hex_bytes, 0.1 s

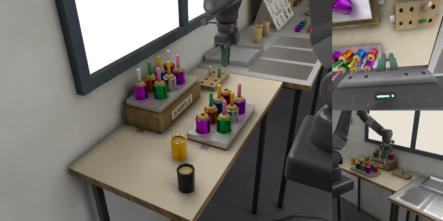R 191 450 1103, 0 100 0, 53 0 85, 11. Base. Camera 607, -3 50 86, 100 7 0

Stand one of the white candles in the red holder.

790711805800800800F08800800800
